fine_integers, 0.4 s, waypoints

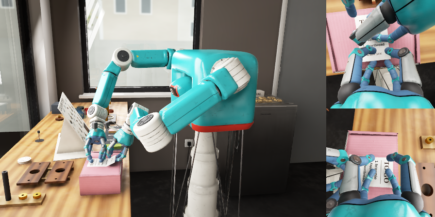R 487 34 104, 5 71 -70, 68 -54 -50, 38, tips 0 -26 124, 26 0 123, 0 25 123, -27 0 123. L 413 18 101, 47 -10 -88, 46 -82 34, 30, tips 0 21 123, 22 0 123, 0 -22 123, -22 0 123. Base. Camera 443 1082 571, -21 -95 -24, -98 21 1
48749,3400,10355,-22356,-8449,-4185,3790,0,-2627,12352,2646,0,12299,0,2503,12274,-2665,0,12296,41285,1813,10119,27204,7971,6316,3027,0,2142,12343,2179,0,12318,0,-2225,12339,-2203,0,12300,0,0,0

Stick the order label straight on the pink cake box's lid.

48822,3175,9920,-22400,-8447,-4157,5364,0,-2634,12350,2602,0,12301,0,4019,12488,-3159,0,12417,41251,1827,10001,27409,7948,5874,3043,0,2151,12342,2128,0,12328,0,-2207,12324,-2213,0,12297,-14,-2,6
